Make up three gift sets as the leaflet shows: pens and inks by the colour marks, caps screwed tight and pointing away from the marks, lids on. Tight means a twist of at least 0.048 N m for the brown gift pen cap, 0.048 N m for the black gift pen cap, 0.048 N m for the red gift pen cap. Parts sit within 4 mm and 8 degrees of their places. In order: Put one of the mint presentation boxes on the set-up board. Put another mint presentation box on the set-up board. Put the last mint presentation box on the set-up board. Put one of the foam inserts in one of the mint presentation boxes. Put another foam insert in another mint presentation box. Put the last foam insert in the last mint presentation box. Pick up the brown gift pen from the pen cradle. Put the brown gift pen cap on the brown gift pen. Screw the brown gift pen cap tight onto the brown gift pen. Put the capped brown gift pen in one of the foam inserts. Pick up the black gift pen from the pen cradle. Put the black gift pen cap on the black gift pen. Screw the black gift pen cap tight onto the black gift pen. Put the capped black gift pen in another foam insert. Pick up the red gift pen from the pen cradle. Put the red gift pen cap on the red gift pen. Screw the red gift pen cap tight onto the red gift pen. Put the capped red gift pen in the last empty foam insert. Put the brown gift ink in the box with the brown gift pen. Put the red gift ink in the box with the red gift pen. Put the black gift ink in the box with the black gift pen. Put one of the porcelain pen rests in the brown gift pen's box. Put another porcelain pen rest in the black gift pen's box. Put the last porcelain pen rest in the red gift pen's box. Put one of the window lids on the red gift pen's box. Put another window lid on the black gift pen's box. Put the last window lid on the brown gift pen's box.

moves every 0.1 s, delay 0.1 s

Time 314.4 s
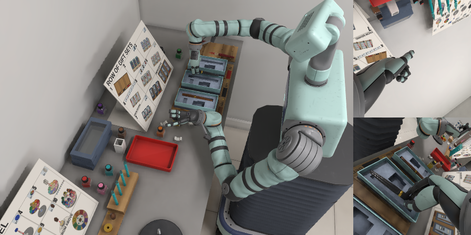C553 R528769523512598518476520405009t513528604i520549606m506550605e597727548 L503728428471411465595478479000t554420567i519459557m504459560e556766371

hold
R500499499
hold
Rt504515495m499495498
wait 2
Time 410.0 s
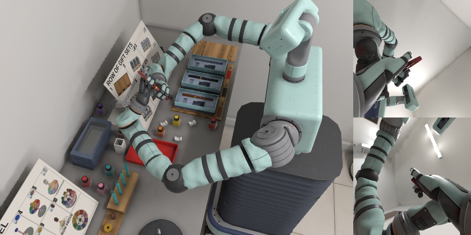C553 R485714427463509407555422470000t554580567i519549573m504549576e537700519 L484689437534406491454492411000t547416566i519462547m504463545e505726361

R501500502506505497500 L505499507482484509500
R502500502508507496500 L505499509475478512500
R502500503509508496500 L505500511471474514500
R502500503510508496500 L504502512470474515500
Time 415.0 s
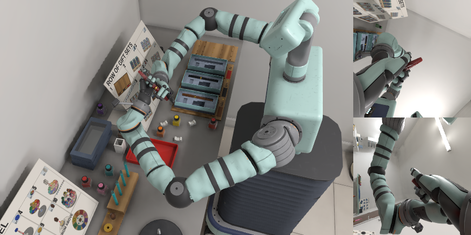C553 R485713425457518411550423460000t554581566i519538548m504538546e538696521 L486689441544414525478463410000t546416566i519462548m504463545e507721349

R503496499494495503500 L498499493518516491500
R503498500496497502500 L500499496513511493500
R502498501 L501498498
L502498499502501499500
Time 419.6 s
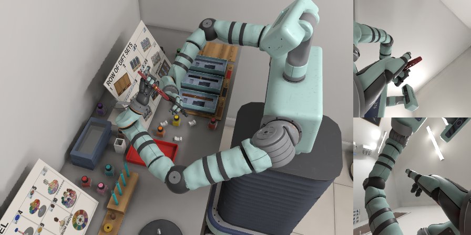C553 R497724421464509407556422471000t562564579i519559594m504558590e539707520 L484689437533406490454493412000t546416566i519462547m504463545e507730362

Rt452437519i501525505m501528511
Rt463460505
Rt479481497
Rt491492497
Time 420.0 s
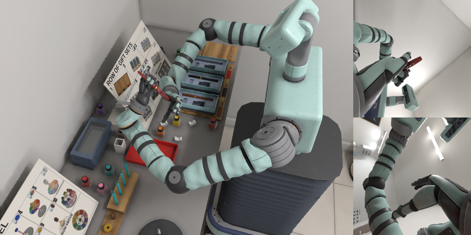C553 R497724421464509407556422471080t519495605i520588605m505588605e539707520 L484689437533406490454493412000t546416566i519462547m504463545e507730362

R502499501m500501500 L502498500499500501500
R504500502 L502498501496497502500
R508501504 L503498503493493504500e498491488
R514503510 L504499505487488507500
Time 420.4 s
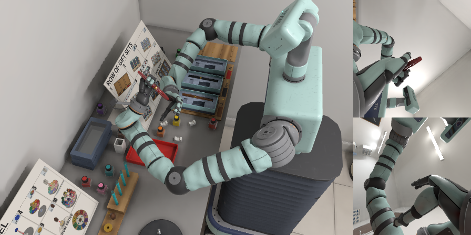C553 R498725421464509407556422471080t513490603i520587605m505589605e539707521 L484689437536407495457488411000t546416566i519462547m504463545e507729361

R519504515 L505499507481483510500
R521504521e512499520 L505500509477480511500
R521503527e514496522 L504501509476479511500
R518499533e517494524 L502502509475479512500
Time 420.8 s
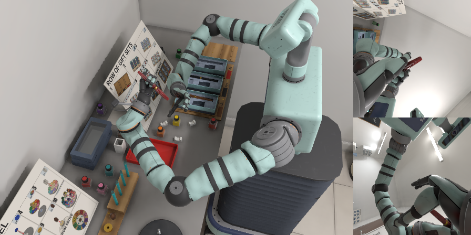C553 R505727429463509407555422470080t512490603i520587605m505589605e543707528 L486690442545416531484458411000t546416566i519462547m504463545e507721348

R515497537e519492525 L502503509475479512500
R513495540e520491524 L501504509475478512500
R512494542e522490524 L500504508475478512500
R513493545e524489523 L499504507475479512500
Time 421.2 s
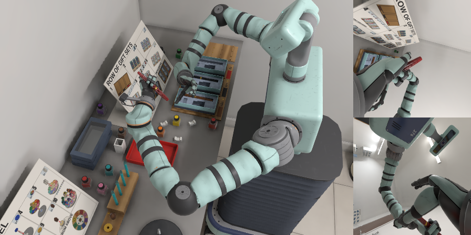C553 R512726446463509408555422470080t512490603i520588605m505589605e553704540 L486693447541444572521429433000t546416566i519462547m504463545e510705336

R513493545t500509502i500497501m500497500e526489522 L498505506476479511500
R511493542500500499500t500510502i500495501m500495500e525489519 L498504505481479510500
R507492537501502496500t500511501i500493500m500492500 L498502504487479509500
R500491525503506490500t500512500i500491499m500489500 L498501502497479506500
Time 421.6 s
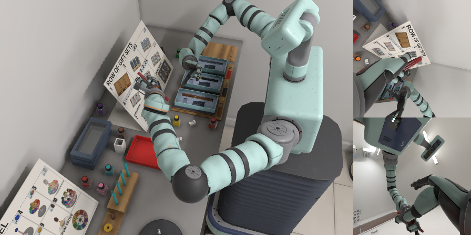C553 R517724465462510408554421469075t513497604i520583606m505586605e564698550 L484697450520474594549419467000t546416566i519462547m504463545e513679333

R493489513506510484500t500512500m500488500 L499500501506479504500
R487487503508513480500t500512500i500492499m500488500 L500501501512479503500
R484486498508515478500t500505500i500489500m500488500 L500501501515480503500
R484486496508516478500t500505500i500489500m500493500 L501501502516480503500
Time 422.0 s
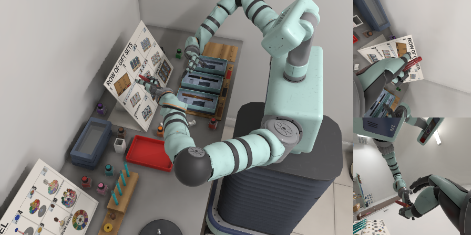C553 R512720470453529417526415455049t513511604i520573605m505572605e573689555 L482697451492464593562425476000t546416566i519462547m504463545e514667339

R484486496509516477500t500504500i500495500m500495500 L501500503517479502500
R483486497509515477500t500502500m500499500e505471495 L501500503517479502500
R483486497509516477500t501512499i500495500m500494499e503471493 L501500504517480503500
R482486495509516477500t500501500i500499500m500499500e500472491 L500500504518480503500
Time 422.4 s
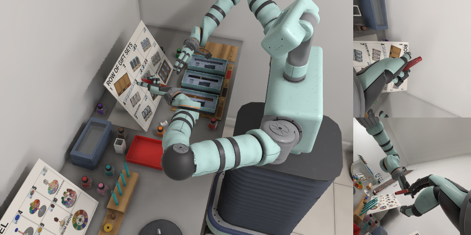C553 R504715469450556434484419443039t513514604i520565605m505566605e577677554 L481697451468442575572434480000t546416566i519462547m504463545e506677348

R482486495509516477500t501512498i500493499m500493499 L500501504518479503500
R481486496510516478500t500496500i500501500m500501500 L500501503517479503500
R482487495510516477500 L500500504518479502500i500499497m500498497
R482486495509515477500m500503501 L499500504518479502500t502501500i500499500m500499501
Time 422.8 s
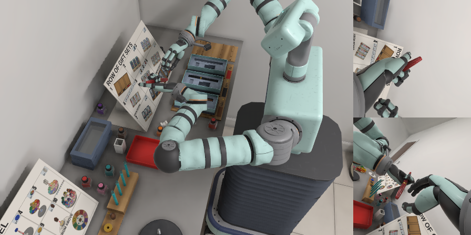C553 R496711468462580453445440442028t513520604i520561605m505562605e576666550 L480696452453425546580442487000t546416566i519462547m504463545e500697363

R480485496510516478500 L499501503518480502500t506503501i500499505m500499508
R480486496510516477500e485465461 L498501503517480502500t506503501i500497511m500497514
R480486496510516477500e482475462 L498500503517480502500t507503501i500497510m500497513
R479487496510516478500e479483462 L498500504517480502500i500497507m500497509
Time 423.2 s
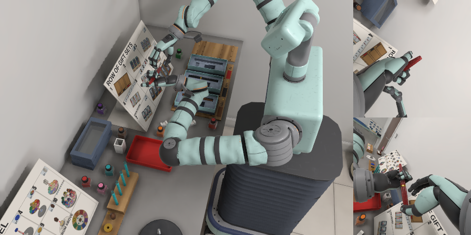C553 R488707468485595471416472453035t513516604i520564605m505564605e570648534 L479696452447415509585447498000t551418566i519462554m504462554e502718380

R479487496510516478500e475491463 L497500504516480502500i500496505m500496507
R480488495509515479500e472500467 L498499503514482502500m500498502
R482489495508514481500e471507470 L499499502512486502500
R488492496507511485500e476510477 L500499501508492501500m500501499
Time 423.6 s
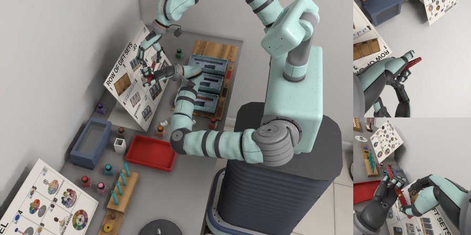C553 R480702467513598484404508472035t513515604i520564605m505564605e561644520 L478695453453415475586449510000t554420567i519458560m504459561e510729397

R493494497504507491500e483510486 L500499500503496500500i500500499
R497496498502503496500e490507493 L501498499
Li499500498
Li499500498
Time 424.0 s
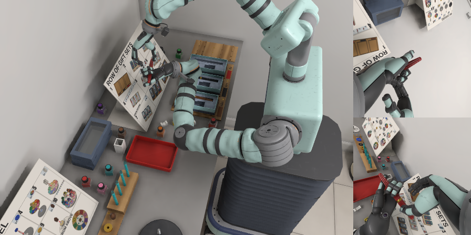C553 R477701466524596488404522482035t513515604i520564605m505564605e553647513 L478696453455417468585449513000t554420567i519458560m504459560e513731402

Li499501498
hold
Li500501499m500500499
hold
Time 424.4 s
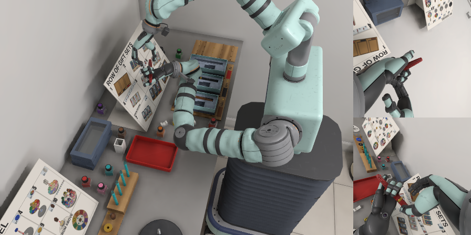C553 R477701466524596488404522482035t513515604i520564605m505564605e553647513 L478696453455417468585449513000t554420567i518459558m504459560e513731402

Li501500499
hold
hold
L501499498
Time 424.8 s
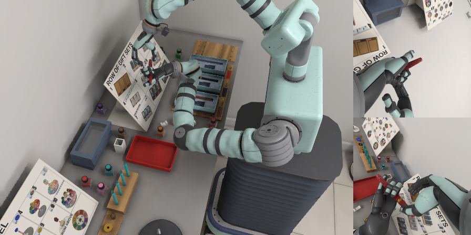C553 R477701466524596488404522482035t513515604i520564605m505564605e553647513 L478696453455417469585449513000t554420567i519459557m504459559e513731402

R501499498 Li500499500
hold
hold
hold
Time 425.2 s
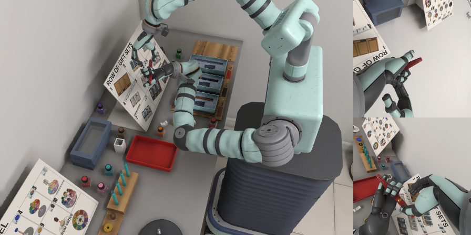C553 R477701466524596488404522482035t513515604i520564605m505564605e553647513 L478696453455417469585449513000t554420567i519459558m504459559e513731402

R502500501499502500500i500499500m500499500
R503503502497505499500i500501500e499505506
R505504503496506499500t500505500i500498500m500497499
R505505503496506499500t500502500m500498500e500507511
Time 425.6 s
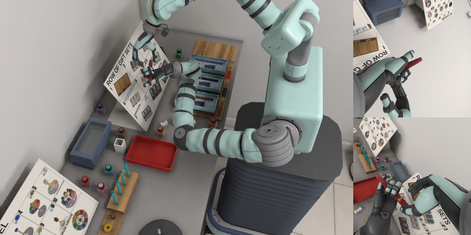C553 R478702467524596483403522487034t513516604i520563605m505563605e554648515 L478696453455417469585449513000t554420567i519459558m504459559e513731402

R504506502496505499500t500502500i500499500
R504507500t500506499i500497499m500496499 L501499499501500500500
R504507498499501500500t500499500i500499500m501500500
R503507497t500504500i500498500m500498500
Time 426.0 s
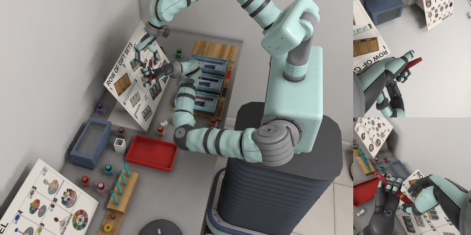C553 R479705467524595478403522490027t513520604i520561605m505560605e554649518 L478696453455417468585449512000t554420567i519459558m504459559e513731402

R502504498t500499501i500500501
R502501498t500501500
Rt500507499i500496500m500496499 Li501500500
Rt500499500i500499500m501500500
